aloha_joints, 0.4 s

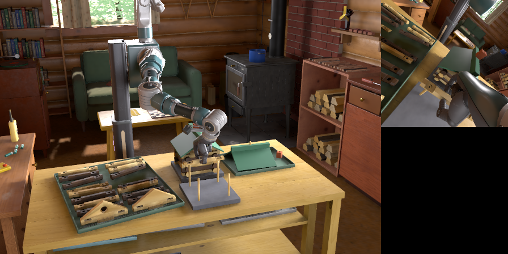R joints -44 73 45 54 99 -111 -142, 175 -662 116, -2 -7 -100, -14 99 -6, 9, tips 18 30 107, 18 63 107, 6 44 64, -10 42 57, -22 41 52. Torso joints 735. Base. Camera -158 -2134 810, 19 92 -34, 98 -20 -2
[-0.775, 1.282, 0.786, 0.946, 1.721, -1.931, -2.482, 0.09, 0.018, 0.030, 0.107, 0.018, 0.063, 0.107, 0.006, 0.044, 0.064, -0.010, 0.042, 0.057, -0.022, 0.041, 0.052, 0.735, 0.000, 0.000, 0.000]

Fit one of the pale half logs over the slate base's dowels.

[-0.752, 1.286, 0.729, 0.926, 1.734, -1.905, -2.500, 0.00, 0.019, 0.032, 0.106, 0.018, 0.058, 0.105, 0.006, 0.045, 0.065, -0.011, 0.043, 0.057, -0.022, 0.041, 0.052, 0.735, 0.000, 0.000, 0.000]
